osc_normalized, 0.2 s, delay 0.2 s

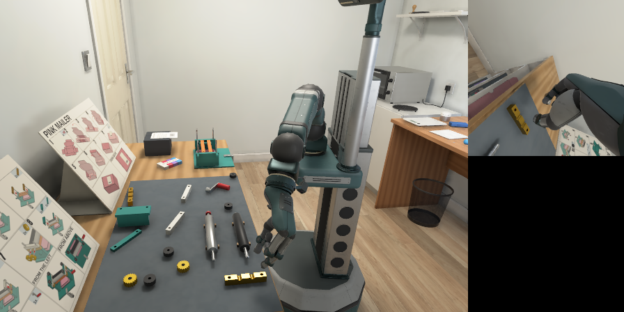R 291 760 91, 47 17 -87, -28 96 4, 17, tips 15 25 124, 15 69 125, 7 44 74. Base. Camera 324 1261 527, 5 -92 -39, -100 -6 1

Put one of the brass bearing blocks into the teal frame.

[0.004, -0.006, -0.010, 0.000, 0.007, -0.011, 0.65, 0.000, 0.000, 0.000, 0.000, 0.000, 0.000, 0.000, 0.000, 0.000, 0.000, 0.000, 0.000]
